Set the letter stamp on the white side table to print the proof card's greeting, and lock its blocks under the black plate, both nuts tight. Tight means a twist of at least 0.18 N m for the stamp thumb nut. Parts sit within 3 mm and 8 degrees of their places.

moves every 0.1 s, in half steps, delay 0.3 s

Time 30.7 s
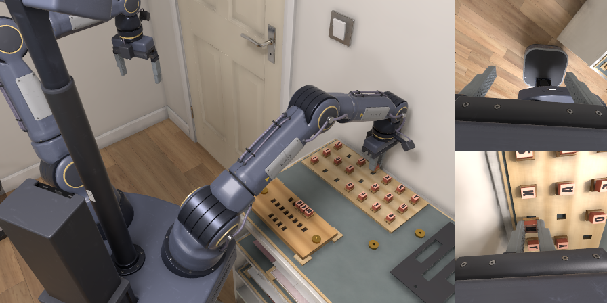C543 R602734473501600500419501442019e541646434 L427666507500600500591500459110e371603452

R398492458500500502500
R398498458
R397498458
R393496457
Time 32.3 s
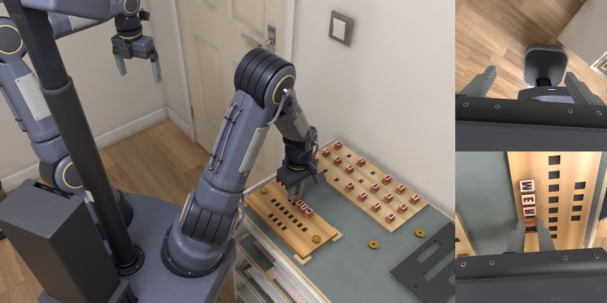C543 R536733443500600500419500441019e511607409 L427667507500600500591500459110e371603452

hold
R500504498
R500510498
R500512498
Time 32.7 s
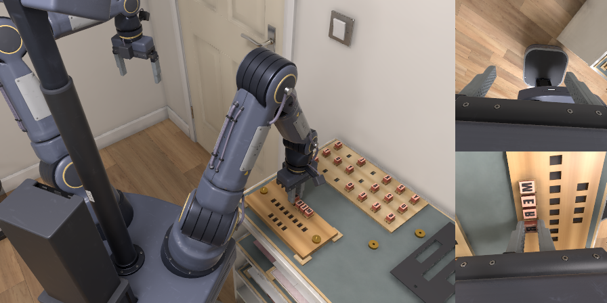C543 R537734443500600500419500441019e512608411 L426666507500600500591500459110e371603452

R499512496
R499508496
R498502498
hold
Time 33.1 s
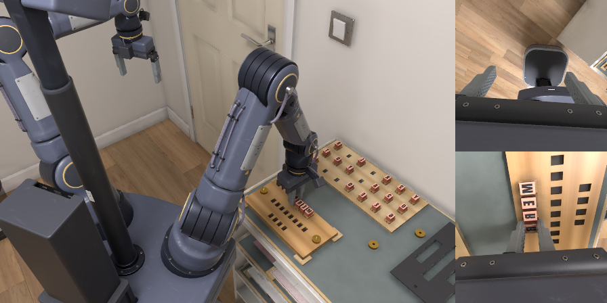C543 R537736443500600500419500441019e513609413 L427667507500600500591500459110e371603452

hold
R498500498500500500515
R498500498500500500510
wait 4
R500486500
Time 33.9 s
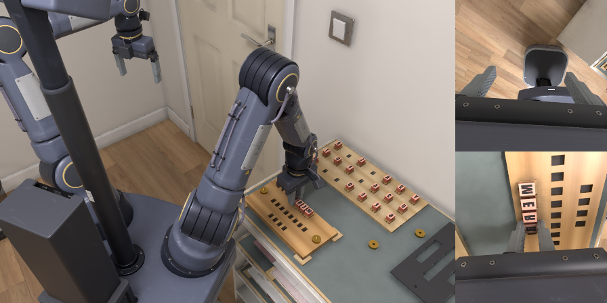C543 R537737443500600500419500441019e514609413 L426667507500600500591500459110e371603452

R500462500
R512452509
R538462524
R565482542
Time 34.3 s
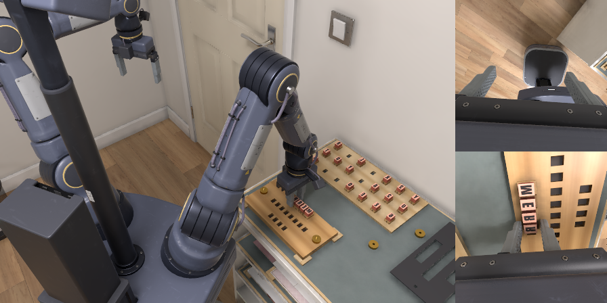C543 R537737443500600500419500441029e513609413 L427667507500600500591500459110e371603452

R579498553
R584508559
R584510557
R586510557
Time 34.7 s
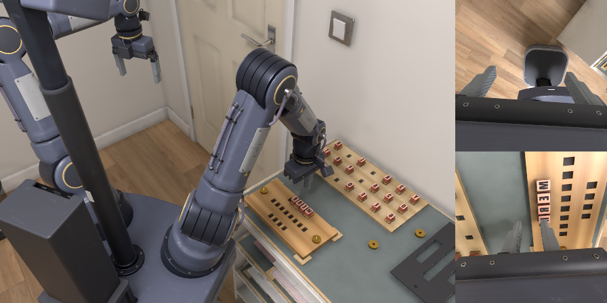C543 R544729447500600500419500441029e513608411 L426666507500600500591500459110e371603452

R584508557
R586510559
R582510556
R573508550
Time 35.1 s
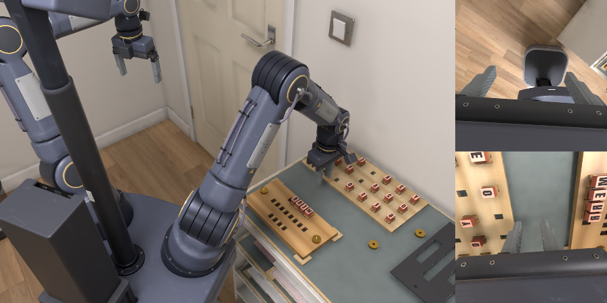C543 R561731460500600500419500441029e521617422 L427667507500600500591500459110e371603452

R559506541
R541504527
hold
R502498502
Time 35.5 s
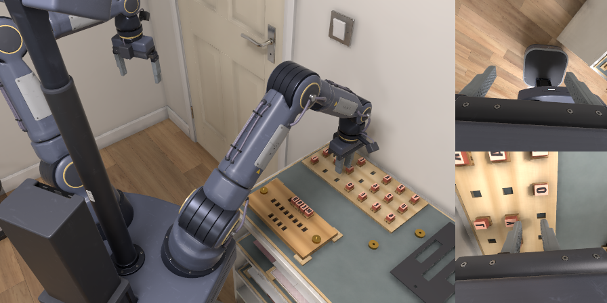C543 R578734472500600500419500441029e529629431 L427667507500600500591500459110e371603452

R498496500
hold
hold
R500512498
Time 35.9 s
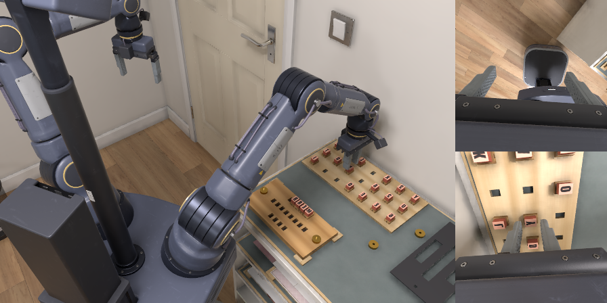C543 R584734475500600500419500441029e532634434 L427666507500600500591500459110e371603452

R500524498
R500528498
R498520500
R498510500
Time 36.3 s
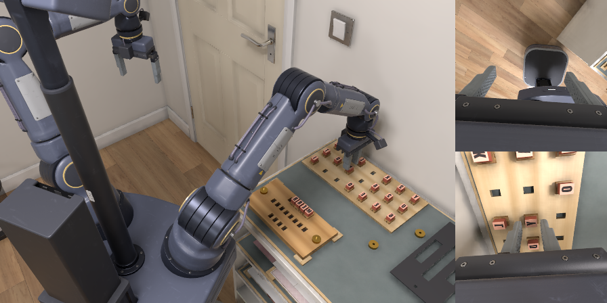C543 R584736475500600500419500441029e532634434 L427666507500600500591500459110e371603452

hold
hold
R498498498500500500471
hold
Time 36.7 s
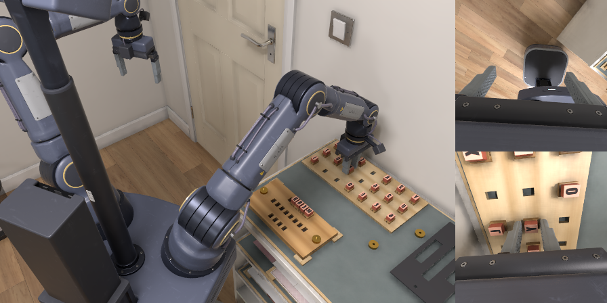C543 R584740475500600500419500441029e533636435 L427666507500600500591500459110e371603452

hold
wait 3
R498492500
R498468498
R493444494
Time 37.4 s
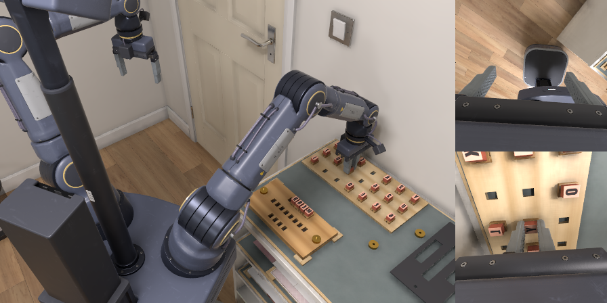C543 R584740475500600500419500441019e533636435 L427666507500600500591500459110e371603452

R469438483
R439448469
R417468458e460436457
R409486454
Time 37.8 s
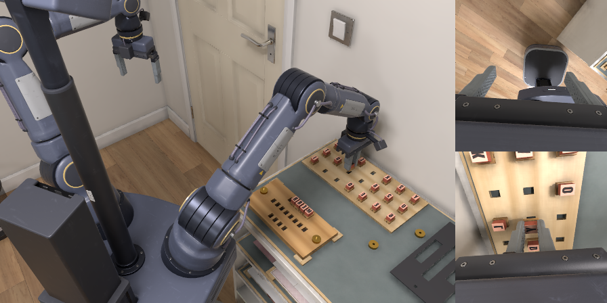C543 R584734475500600500419500441019e531633434 L427666507500600500591500459110e371603452

R404496451
R402496451
R404496449
R406496450
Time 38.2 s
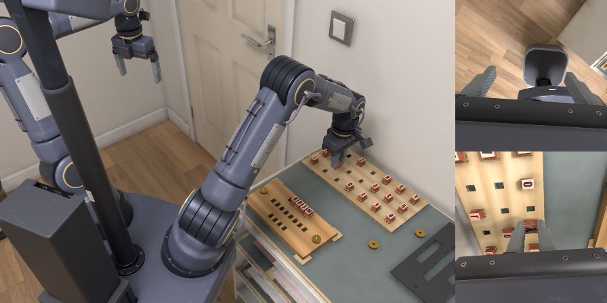C543 R569727468501600500419501441019e523620425 L426666507500600500591500459110e371603452

R409498446
R412500445
R430510453
R448524465
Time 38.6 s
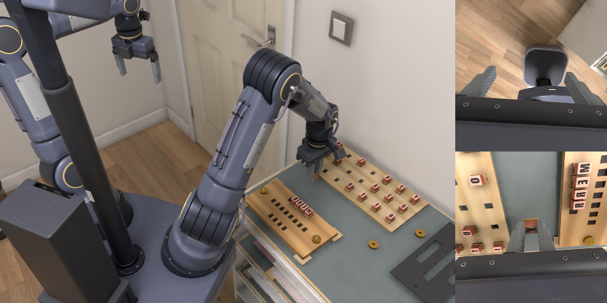C543 R549727457500600500419501441019e515611416 L426666507500600500591500459110e371603452

R474534480
R492536490
R499524496
hold
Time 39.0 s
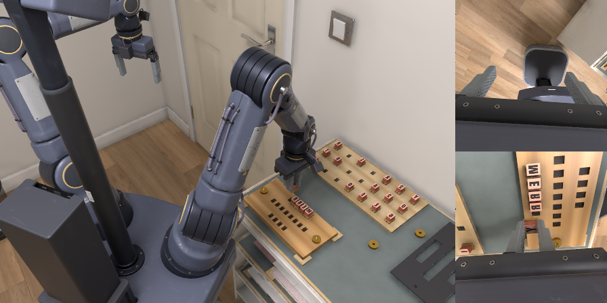C543 R535729448500600500419501441019e510607410 L426666507500600500591500459110e371603452

hold
hold
R502504498
R503510496
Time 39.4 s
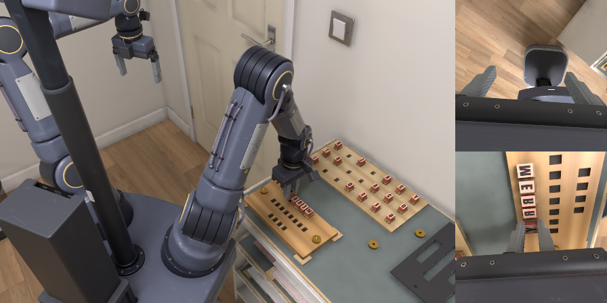C543 R534734447500600500419500441019e511608413 L427667507500600500591500459110e371603452

R503514496
R501514496
hold
R498502498
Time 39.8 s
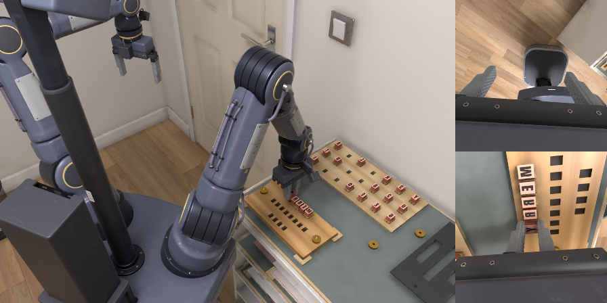C543 R534735447500600500419500441019e511609414 L426667507500600500591500459110e371603452

hold
hold
R500498498500500500514
R500498498500500500510
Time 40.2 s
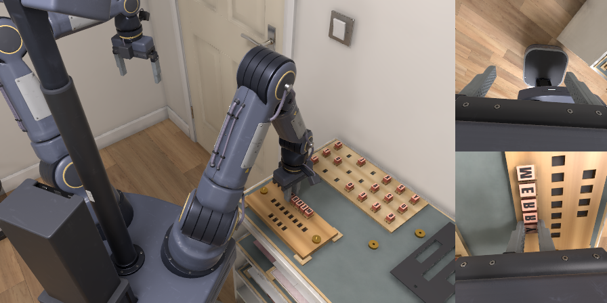C543 R534737447500600500419500441019e512610416 L426667507500600500591500459110e371603452

hold
hold
hold
R498500500
R498486500
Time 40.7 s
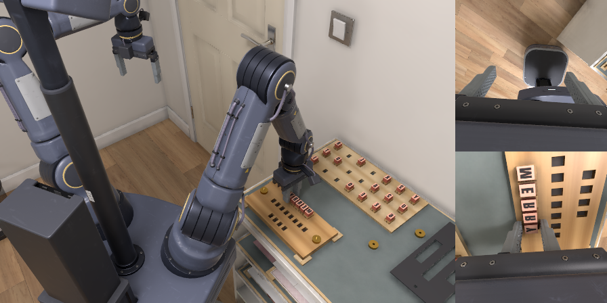C543 R534737446500600500419500441033e512610416 L426666507500600500591500459110e371603452

R498462500
R519452498
R554462495
R589480494
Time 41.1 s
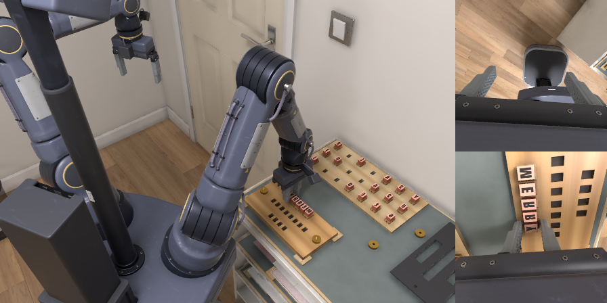C543 R534735447500600500419500441029e512609415 L427667507500600500591500459110e371603452

R608496494
R614506493
R618508492
R616506492
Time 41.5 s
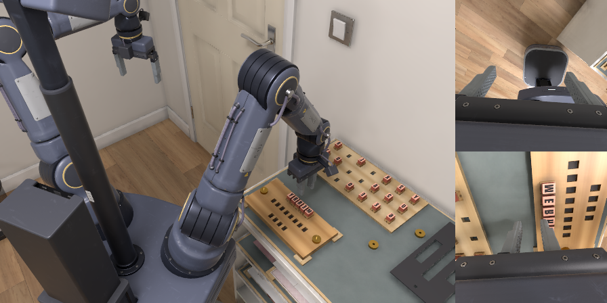C543 R547729446500600500419500441029e513608410 L427667507500600500591500459110e371603452

R616506492
R616506494
R618506494
R618506494
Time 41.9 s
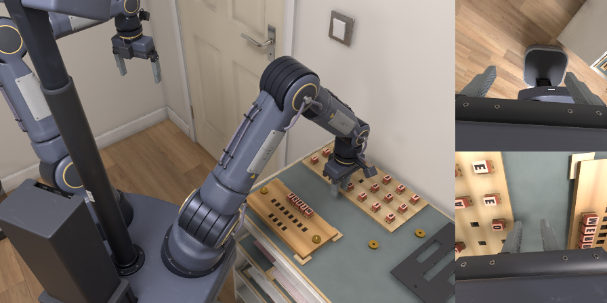C543 R571731445500600500419500441029e524615414 L427666507500600500591500459110e371603452

R614506491
R614506493
R618506494
R608504494
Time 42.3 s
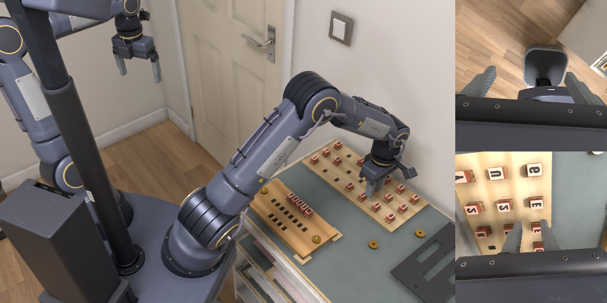C543 R596732444499600500419499441029e536627418 L427666507500600500591500459110e371603452

R589504494
R558500496
R529498500
R506496501
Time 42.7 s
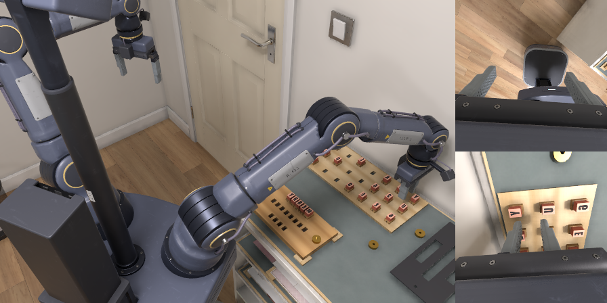C543 R618734443499600500419499441029e548644420 L427666507500600500591500459110e371603452

hold
hold
hold
hold
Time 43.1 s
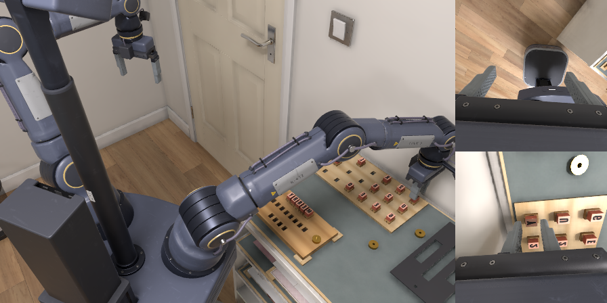C543 R624734443500600500419500441029e553653419 L427666507500600500591500459110e371603452

R498496500
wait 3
R496512499
R496524499
R496526499
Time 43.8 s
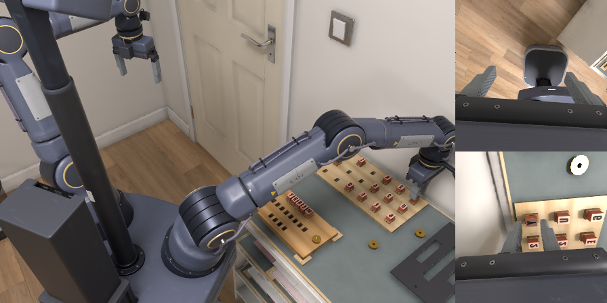C543 R624734443500600500419500441029e553653419 L427666507500600500591500459110e371603452

R498518500
hold
R496502499
hold
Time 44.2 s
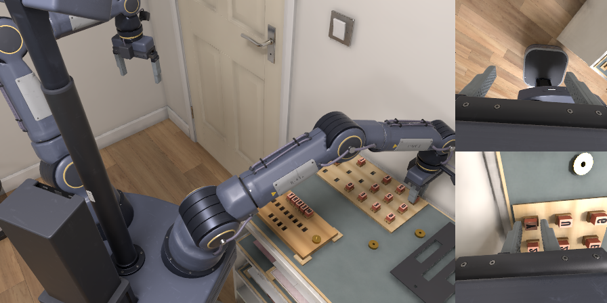C543 R624738443500600500419500441029e553655420 L427666507500600500591500459110e371603452

R498498500500500500471
hold
hold
hold
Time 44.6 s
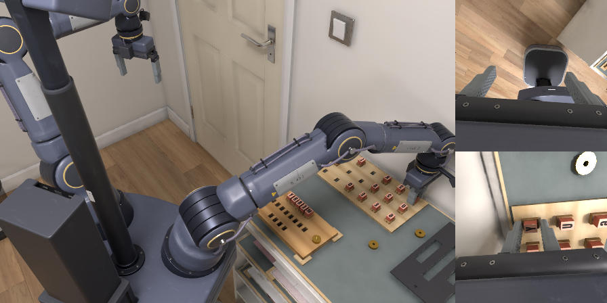C543 R624740443500600500419500441029e553655420 L427666507500600500591500459110e371603452

hold
hold
R496480499
R494450499
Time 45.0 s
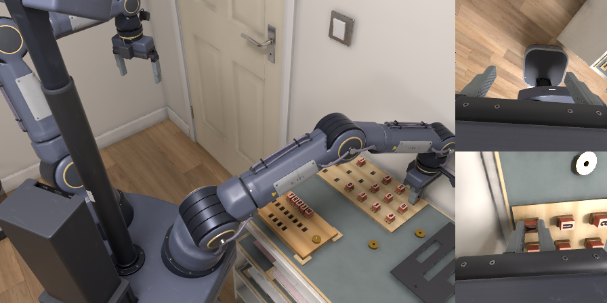C543 R624740443500600500419500442019e553656420 L427666507500600500591500459110e371603452

R475432495
R440442485
R408460481
R390480477
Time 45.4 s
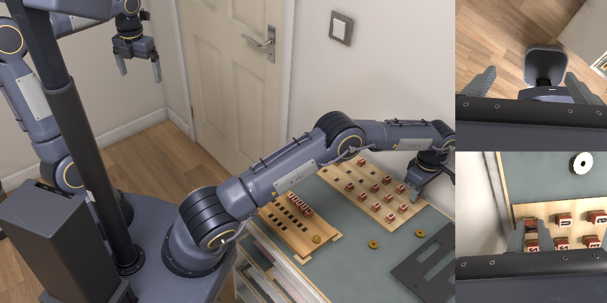C543 R624736443500600500419500441019e552653420 L427666507500600500591500459110e371603452

R387492476e441412471
R385498474e443424468
R387498476e443434468
R385498476
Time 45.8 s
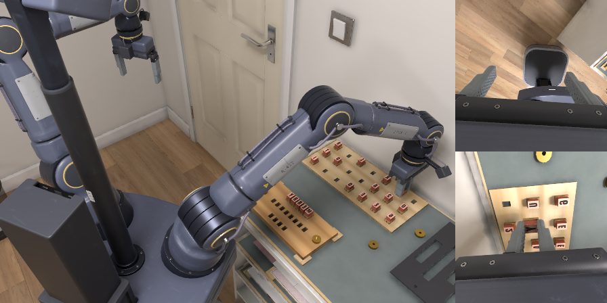C543 R608727440501600500419501441019e542633416 L427666507500600500591500459110e371603452

R385496476
R387496474
R387498474
R387498474
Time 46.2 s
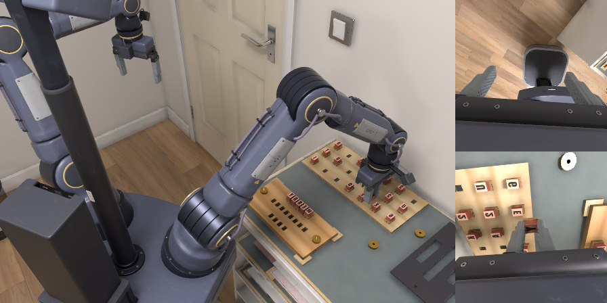C543 R585727435501600500419501441019e530618409 L427667507500600500591500459110e371603452

R388498468
R390496458
R407504456
R429518458
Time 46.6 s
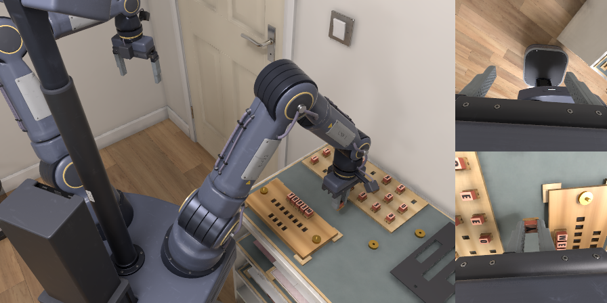C543 R562727429500600500419501441019e519609401 L427666507500600500591500459110e371603452

R457530471
R481536486
R495530495
hold
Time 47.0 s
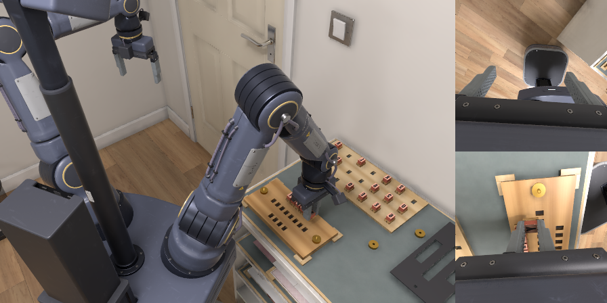C543 R543728421500600500419500441019e511605390 L426666507500600500591500459110e371603452

hold
hold
R500506500
R500514500
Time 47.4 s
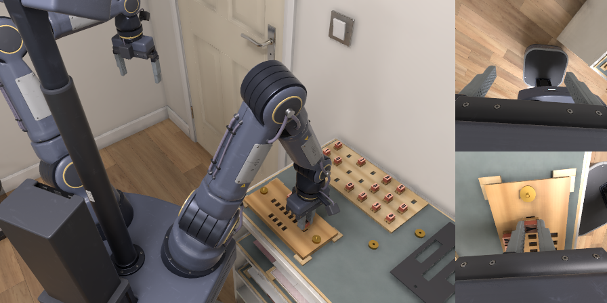C543 R541734419500600500419500441019e514606395 L427667507500600500591500459110e371603452

R500516498
R500512498
R498508498
hold
